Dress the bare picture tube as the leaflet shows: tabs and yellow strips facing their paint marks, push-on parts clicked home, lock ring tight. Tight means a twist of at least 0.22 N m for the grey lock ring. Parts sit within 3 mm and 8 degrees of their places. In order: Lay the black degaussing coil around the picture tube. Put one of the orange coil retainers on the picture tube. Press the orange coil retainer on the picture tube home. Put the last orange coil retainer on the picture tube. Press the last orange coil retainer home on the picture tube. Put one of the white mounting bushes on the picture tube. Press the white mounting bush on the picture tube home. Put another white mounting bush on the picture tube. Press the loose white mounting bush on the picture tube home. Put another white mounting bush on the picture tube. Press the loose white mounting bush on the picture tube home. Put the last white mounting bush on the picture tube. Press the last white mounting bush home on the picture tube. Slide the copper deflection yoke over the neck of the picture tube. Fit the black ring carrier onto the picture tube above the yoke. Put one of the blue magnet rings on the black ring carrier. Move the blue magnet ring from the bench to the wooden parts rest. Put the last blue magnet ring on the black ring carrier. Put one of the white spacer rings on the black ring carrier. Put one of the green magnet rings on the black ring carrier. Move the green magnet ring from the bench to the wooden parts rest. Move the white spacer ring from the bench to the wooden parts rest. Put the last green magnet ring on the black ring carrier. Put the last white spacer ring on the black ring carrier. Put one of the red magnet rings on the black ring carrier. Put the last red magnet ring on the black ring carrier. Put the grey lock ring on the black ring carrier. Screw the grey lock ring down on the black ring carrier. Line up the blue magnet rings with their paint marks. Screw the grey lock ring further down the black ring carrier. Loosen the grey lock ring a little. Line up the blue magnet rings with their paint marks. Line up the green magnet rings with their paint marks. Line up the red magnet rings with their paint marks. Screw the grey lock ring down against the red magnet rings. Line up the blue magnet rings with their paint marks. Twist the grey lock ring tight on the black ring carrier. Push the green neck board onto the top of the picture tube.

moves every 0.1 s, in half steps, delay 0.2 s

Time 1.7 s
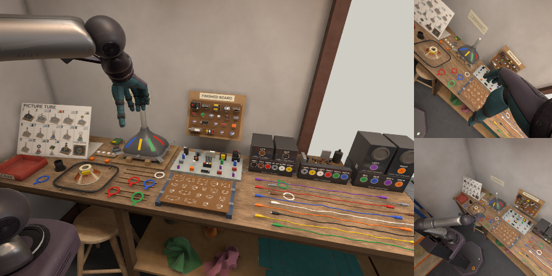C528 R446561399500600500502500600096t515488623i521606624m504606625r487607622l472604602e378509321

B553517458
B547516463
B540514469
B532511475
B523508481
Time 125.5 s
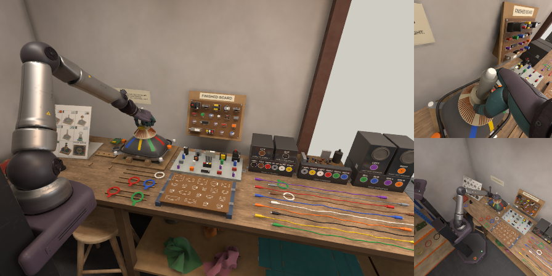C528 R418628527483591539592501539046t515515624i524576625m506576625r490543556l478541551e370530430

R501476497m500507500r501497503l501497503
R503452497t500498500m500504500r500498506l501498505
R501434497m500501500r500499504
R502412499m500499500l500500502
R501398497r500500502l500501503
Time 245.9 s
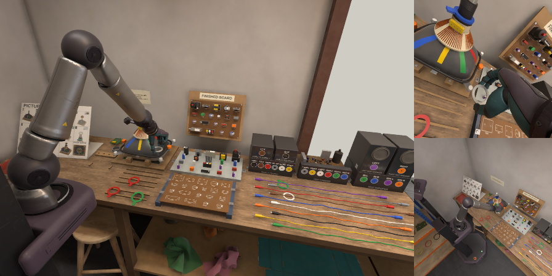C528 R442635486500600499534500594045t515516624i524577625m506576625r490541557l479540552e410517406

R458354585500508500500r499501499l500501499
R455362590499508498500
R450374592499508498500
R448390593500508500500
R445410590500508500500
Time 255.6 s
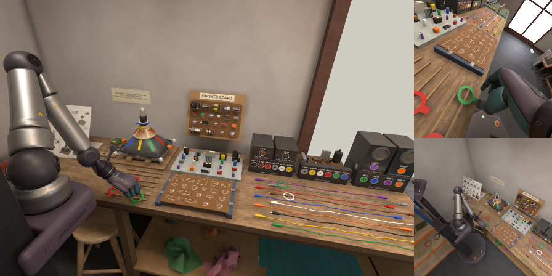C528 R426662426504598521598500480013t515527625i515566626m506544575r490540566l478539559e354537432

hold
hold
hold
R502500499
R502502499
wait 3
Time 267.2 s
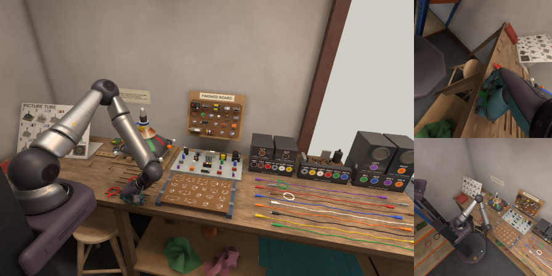C528 R426678427503598518402499519012t518528607i517566608m506544574r490540566l478539559e406562451

hold
Ri501495500
Rt500502500i500495500
Ri500495500
Rt500497500i500495500
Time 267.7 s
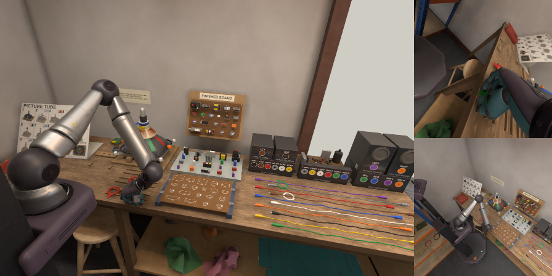C528 R426678427503598518402499519005t518532606i518561608m506544574r490540566l478539559e406562451

Rt500496500i501495500
Ri501495500
Rt500499500i500497499
Rt500504499m500500499
Rt500504500i500498500m499500500
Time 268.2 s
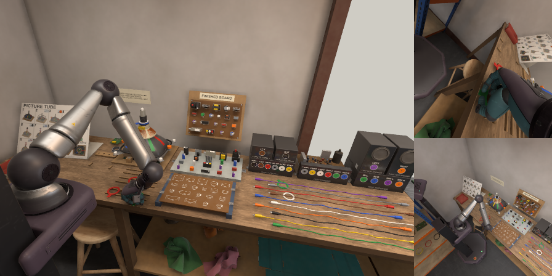C528 R426678427503598518402499519004t518530606i519553608m506544574r490540566l478539559e406562451

Rt500505500
Rt500504500m500500501
R499502498t500505501
Rt500504500
Rt500504500
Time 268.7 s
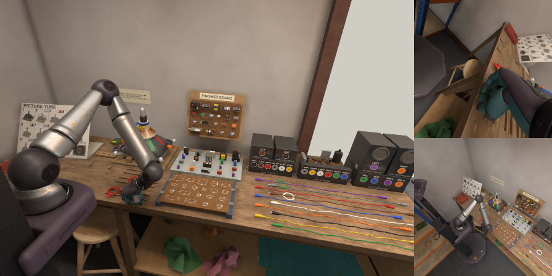C528 R426678427503598518402499519000t518536606i519552608m506543574r490540566l478539559e406562451

Rt500505500
hold
Rt500501499i500498499
Rt501503498i501496498m500500498r500500499l501500499
Rt501505496i501493496m500500497r500500497l501500497
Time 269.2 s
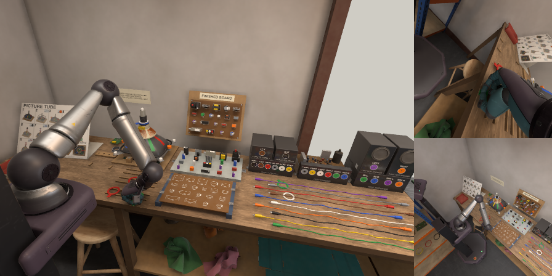C528 R426678427503598518402499519000t517540606i519551608m506544573r490540565l479539559e407562451

Rt501504497i501496497r500500498l501500498
R502502499t500497500i499504499m500499500l500500499
Rt500491501i498513501m500500502r500500502l500500502
Rt500488501i498515501
R499494498t500488501i498513501r500500502
R499486498m500500501l500500501
R499474498t500498500i500502500
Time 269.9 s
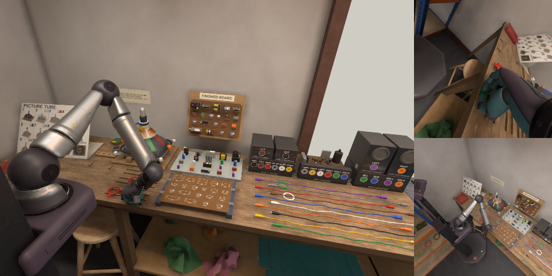C528 R427678427503598518402499519007t518531606i518563608m507543573r490540565l479539559e407562451

R499464498i500499500
R499458498t500501500
R501454497
R501456497
R501462497
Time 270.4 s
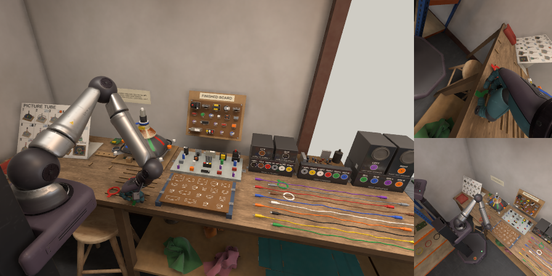C528 R426673427503598519402499519012t518527607i517566608m507543574r490540566l479539559e404557449

R500472500
R500484500501500502500
hold
hold
R501498497
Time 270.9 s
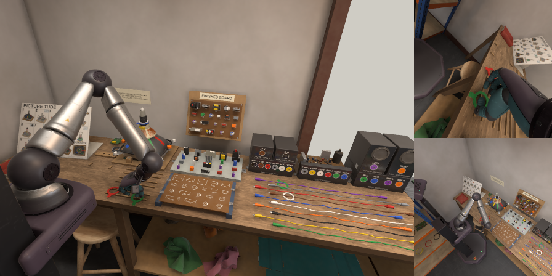C528 R427667427503598519402499519012t518527607i517566608m507543574r490540566l479539559e402552447

hold
hold
R499514498
R499530498501500497500
R499542498
R499544498501502497500
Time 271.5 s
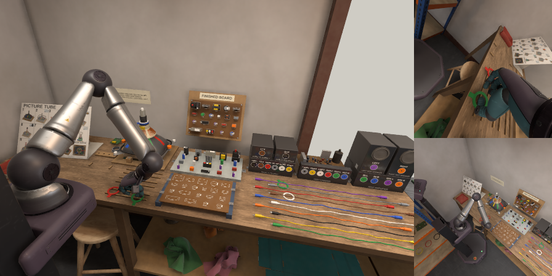C528 R427667427502598519402499519012t518527607i517566608m507543574r490540566l479539559e403554448

R499538496
R499532498
R499522498
R499516498
R499512498
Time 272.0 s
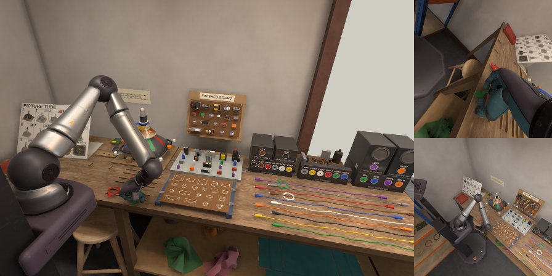C528 R427675427504598519402500520012t518527607i517566608m507543574r490540566l479539559e406559450

R499510498
hold
hold
hold
hold
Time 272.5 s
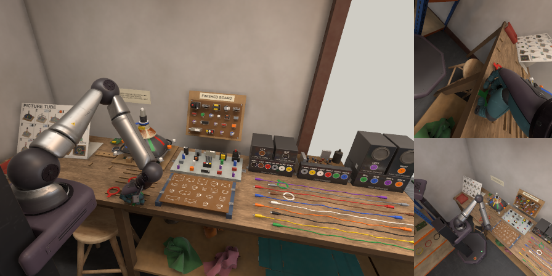C528 R426678427504598519402500520012t518527607i517566608m507543574r490540566l479539559e407561450

hold
R501502497
hold
R500504500
R500502500t500504500i501495500
hold
Rt500504500i501495500
Rt500503500i500495500
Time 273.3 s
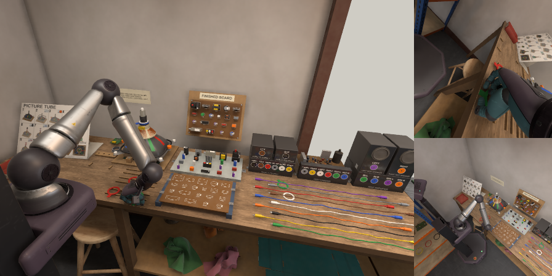C528 R427678427504598519402500520009t518529607i518564608m507543574r490540566l479539559e407561450

Ri500495500
Rt500498500i500495500
Rt500496500i501495500
Rt500500499i500499499
Rt500505498i500497498m500500498r500501498l500500499
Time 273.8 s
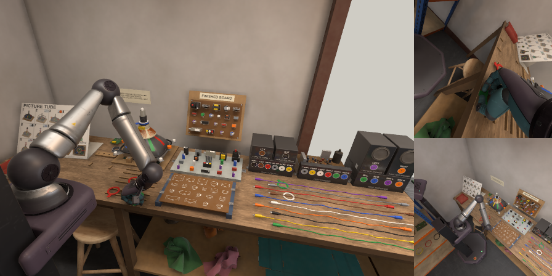C528 R427678427504598519402500520003t518532607i518557608m507543574r490540566l479539559e407561450

R500502500t500506498i500498498m500500497r500500497l500500497
Rm500500497
R500504500t500504499i500497499m500500497r500500497
R499500498t500503502i500498502m499500503r500500503l500500503
Rt500503502i500498502
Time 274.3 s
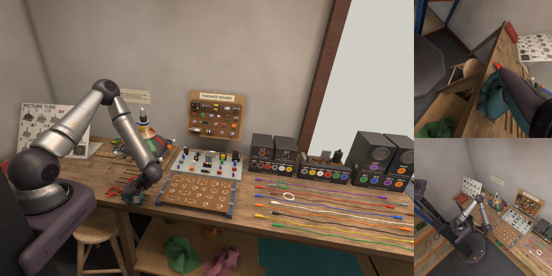C528 R427679427504598519402500520000t518536605i519553606m507543571r490540563l478539557e408561450

Rt500503502
Rt500504501
Rt500504500
Rt500501499i500499500
R500498500t501503498i501496498m500500498r500500498l501500498
R500492500t501505497i501494497m500500497r500500497
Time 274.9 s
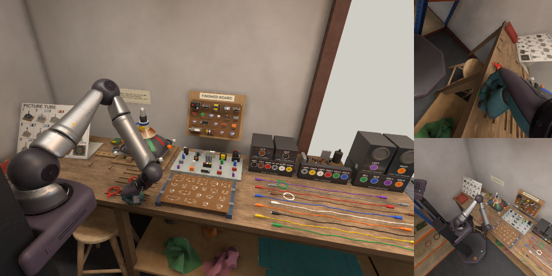C528 R427678427504598519402500520000t517540607i519552608m506543574r490540566l478539560e407561450

R500482500t501506497i501494497l501500497
R499468498m500500497r500500497l501500497
R499454498m500500497r500500497
R499444498m500500497r500500497l500500498
R499450498m500500497r500500497l500500498
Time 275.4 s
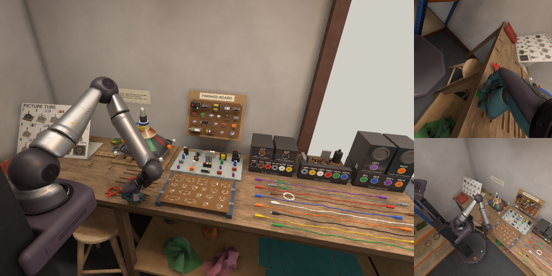C528 R427674427504598519402500520000t517540606i520550607m506543570r490540562l479539556e406558449

R499466498m500500497r500500497l500500498
Rm500500497l500501498
Rt500502499i500498499m500500497r500501498l500501498
Rt500501499i500499499m500501499r499502499l500501499
Rm500501501r499502500l500500501
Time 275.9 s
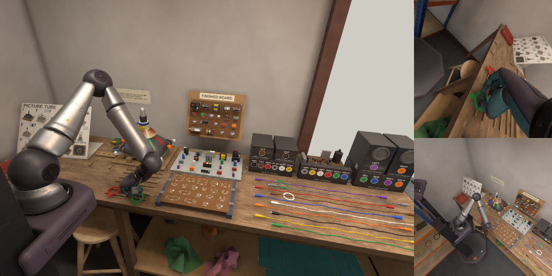C528 R427668427504598519402500520000t517540606i519551607m506543565r491540558l479540553e403552447

Rm500500502
Rt501500501i500501502m500500502r500500501
Rt501490510i497513513m500500502r500500502
Rt497473518i495534519m500499503l501500502
Rt499456516i496548513m500498504r500499504l501499503
Rt499459507m500500506r500499505l500499504
Rt500474499i501518498m500501505r500499505l500499504
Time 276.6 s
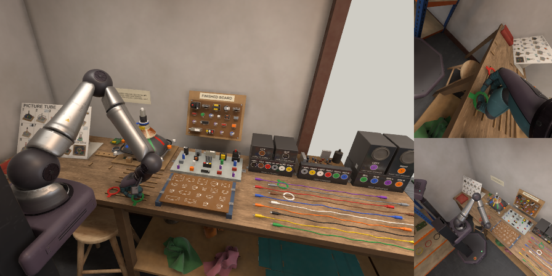C528 R427668427504598519402500520021t516522621i515575625m506543568r490541560l479540555e403552447

Rt499489498i501508498r500499503
Rr500500502
hold
hold
R499498498500502500500t500501500i500497501
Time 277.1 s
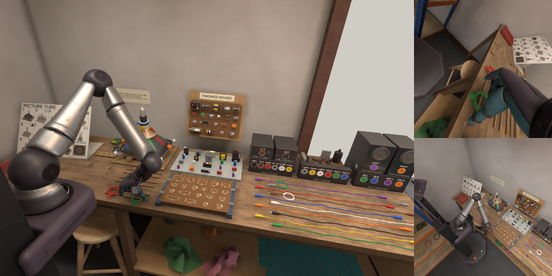C528 R427668427504598519402500520072t515488623i515606624m506544574r490540566l479539559e403552447

R500496500498510501500t500512502i500489502
R499492503498522501500t500516501i500484501
R498490507496538501500t500515501i500486501
R499488509494554502500t500511500i500489500
R501486513493568503500t500512500i500488500e490480491
R501484513491576505500t500513500i500489500
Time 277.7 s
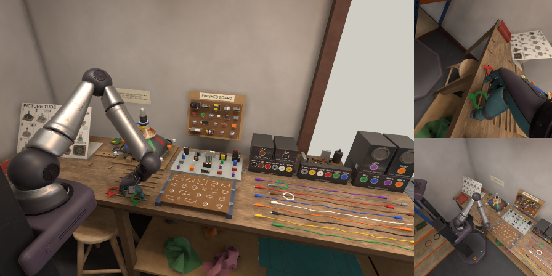C528 R427667428506598517406500533047t516504625i515589626m506544574r490540566l479539559e403550446

R501484515492582507500t500511500i500489500
R501484515492584507500t500509500i500488500
R504486516495584508500t500508500i500492500
R504488516495584508500t500508500i500494500
R506490515495586510500t500502499i500496499e475474484
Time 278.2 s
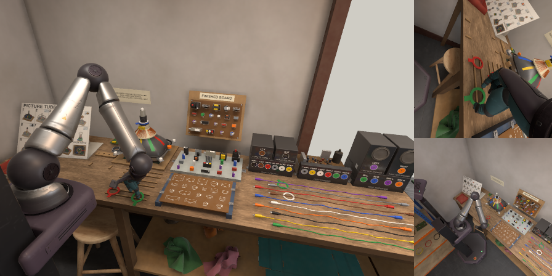C528 R427664430508599507435500576022t515520625i515571626m506544574r490540566l479539559e400545443

R505492513495586510500t500506498i501490498m500500498r500500498l500500499e469474486
R507492512497584510500t500502499i500497499m500500501r500500499l501500500e468476484
R507494512499584509500t500506499i500496499m500500499r500500499l500500499e468474484
R508494510500584511500t500508499i500494499m500500497r500500497l501500498e466476483
R507496506502584510500t500509498i501492498
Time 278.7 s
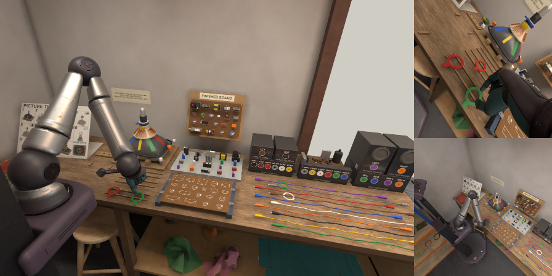C528 R428662433503600500488500599010t516527623i516563624m506544574r490540565l479539559e395539440

R506498504502584510500t499497501i499503501m500500502r500500502l500500501
R505498502504586509500i499508502m500500502r500500502
R504500499505586509500m500500502r500500502
R503500497507586508500t500497501m500500501r500500501l500500501
R503502490507584508500e444494494
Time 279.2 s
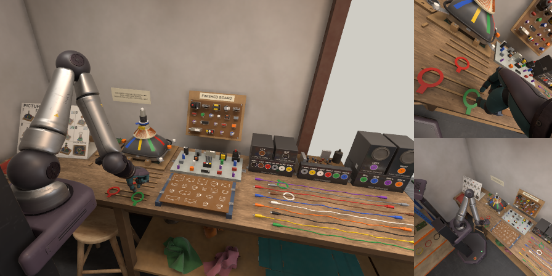C528 R429662435496600502545500589009t515529624i515564625m506544573r490540565l478539559e388535437

R501502487507584508500e438498494
R497504482509584507500
R496506478510584505500
R494508474510586505500
R492508469510584503500
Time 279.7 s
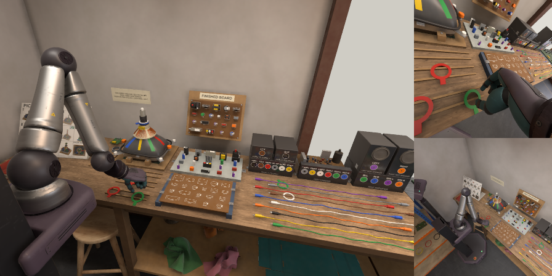C528 R429663434494599510587500549012t515527624i515566625m506543574r490540566l478539559e376534436

R489508466510580503500
R488510464509574501500
R488510464508560499500
R490510468506546500500
R492506475504530499500
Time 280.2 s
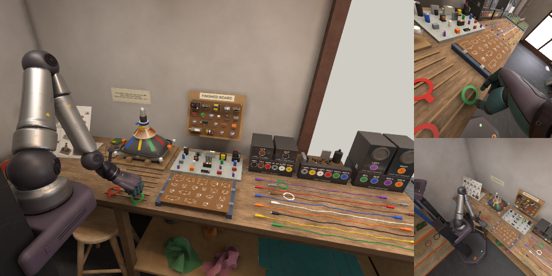C528 R427664428500598519600500497012t515527624i515566625m506543574r490540566l478539559e361538435

hold
R500500494500506500500
R501500497
hold
hold
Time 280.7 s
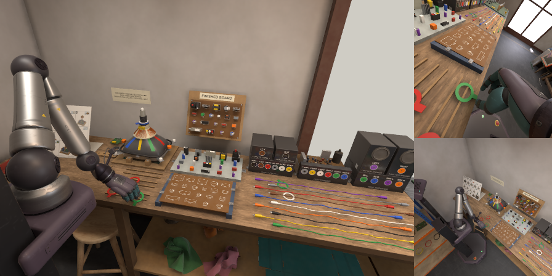C528 R426665425504598521598500480012t515527624i515566625m506543574r490540566l478539559e355540435

hold
hold
hold
R504500499
hold
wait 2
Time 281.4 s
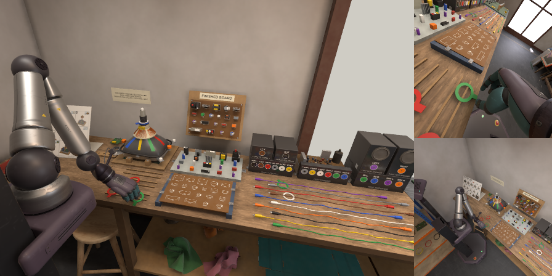C528 R426666425504598520598500480012t515527624i515566625m506543574r490540566l478539559e356540435

hold
R502514499e499518515
R503528501
R503538503
R503538501
R504532499
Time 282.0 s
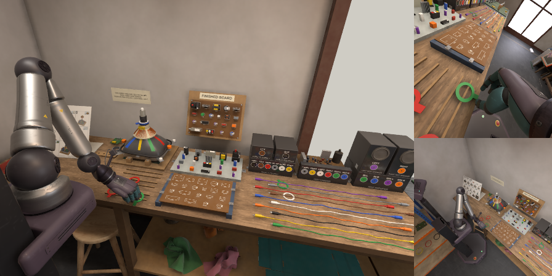C528 R426669425504598520598500480012t515527624i515566625m506543574r490540566l478539559e357544439

R502526499
R501520497
R502516499
R502510506
R504504511
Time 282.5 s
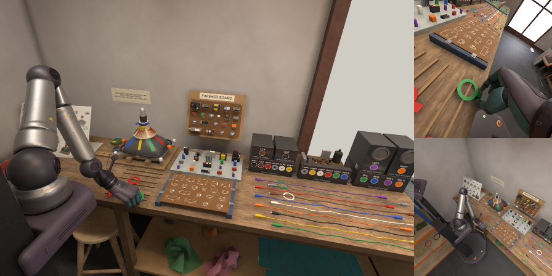C528 R427674425504598520598500480012t515527624i515566625m506543574r490540566l478539559e359550444

R503502514
R505502513
R504500511t502500500
R504500511
R504500511
